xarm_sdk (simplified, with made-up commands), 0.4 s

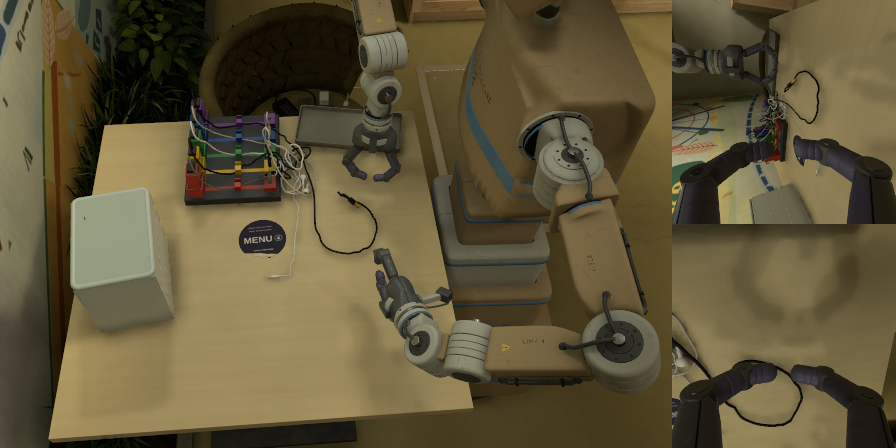R 310 31 44, 5 20 -98, -98 22 0, 12, tips 0 -15 131, 0 14 131. L 320 301 132, 27 -89 -37, -11 35 -93, 18, tips 0 18 130, 0 -17 131. Base. Camera 429 899 1124, -3 -57 -82, -100 4 1
right.set_servo_cartesian([310.3, 31.4, 44.0, -179.8, 11.9, -102.6])
right.set_gripper_position(81)
right.move_thumb(0.0, -14.7, 130.5)
right.move_index(0.0, 13.9, 130.6)
left.set_servo_cartesian([319.6, 300.8, 131.6, -111.8, 0.0, -162.9])
left.set_gripper_position(121)
left.move_thumb(0.0, 17.7, 129.9)
left.move_index(0.0, -16.9, 130.8)
base.move(0.0, 0.0, 0.0)

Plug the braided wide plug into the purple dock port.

right.set_servo_cartesian([319.9, 35.7, 45.0, -176.0, 12.4, -87.6])
right.set_gripper_position(83)
right.move_thumb(0.0, -14.8, 130.5)
right.move_index(0.0, 14.3, 130.9)
left.set_servo_cartesian([319.6, 300.8, 131.6, -111.8, 0.1, -163.0])
left.set_gripper_position(122)
left.move_thumb(0.0, 18.3, 129.8)
left.move_index(0.0, -17.2, 130.1)
